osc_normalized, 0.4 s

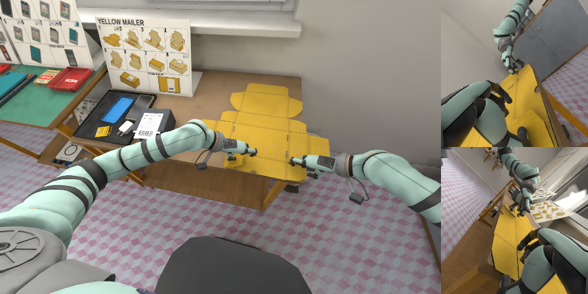R 465 -151 715, 7 26 -96, 27 93 27, 31, tips 13 9 91, 13 69 91, 6 37 62. L 466 37 724, 9 -29 -95, -26 92 -31, 30, tips 13 -11 91, 13 -70 92, 5 -37 63. Base. Head 14 45. Camera 197 19 1244, 49 18 -85, 24 -97 -6

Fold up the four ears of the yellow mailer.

[0.001, 0.003, -0.003, 0.000, 0.000, 0.000, 0.23, 0.000, 0.000, 0.000, 0.000, 0.000, 0.000, 0.000, 0.000, 0.000, 0.003, 0.000, -0.005, 0.000, 0.000, 0.000, 0.11, -0.008, 0.013, 0.000, 0.000, 0.000, 0.000, 0.000, 0.000, 0.000, 0.000, 0.000, 0.000, 0.000, 0.000]
